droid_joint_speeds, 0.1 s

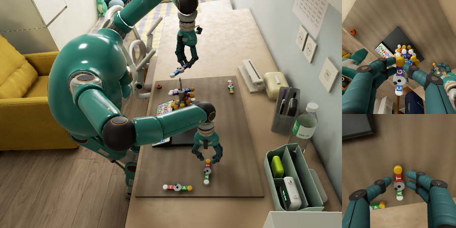R joints 105 82 -91 101 91 -74 50, 516 -349 807, 2 -9 -100, 99 -12 4, 30, tips 0 -24 145, 12 23 147, -12 23 146. L joints 147 37 -91 80 -50 89 27, 449 -51 1061, -9 -4 -100, 71 -70 -4, 10, tips 0 15 145, 12 -13 146, -12 -11 147. Torso joints 391. Base. Camera 498 -885 1588, -13 71 -69, 99 6 -13

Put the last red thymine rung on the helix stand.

[-0.14, -0.07, -0.03, -0.06, -0.09, 0.15, 0.01, 0.76, 0.000, 0.000, 0.000, 0.000, 0.000, 0.000, 0.000, 0.000, 0.000, 0.01, -0.18, 0.02, -0.18, 0.01, 0.02, 0.01, 1.00, 0.000, 0.000, 0.000, 0.000, 0.000, 0.000, 0.000, 0.000, 0.000, 0.000, 0.000, 0.000, 0.00]
